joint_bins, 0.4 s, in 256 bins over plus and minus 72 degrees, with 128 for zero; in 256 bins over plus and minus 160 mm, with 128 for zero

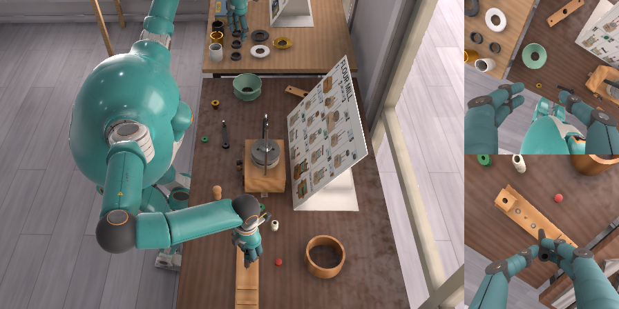R joints 115 109 -104 116 -80 75 -107, 392 -437 138, 0 0 -100, 71 -71 1, 4, tips 0 -11 144, 12 7 145, -12 13 146. L joints 7 122 43 114 -51 99 -18, 342 315 345, 0 -1 -100, 45 -89 1, 54, tips 0 36 145, 12 -35 146, -12 -35 147. Torso joints 429. Base. Camera 413 -934 1221, -6 62 -79, 100 5 -3

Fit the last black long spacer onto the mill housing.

134 127 138 130 134 141 131 0 128 129 127 128 126 127 128 130 129 128 128 128 128 128 128 128 110 128 128 128 128 128 128 128 128 128 128 128 128 128
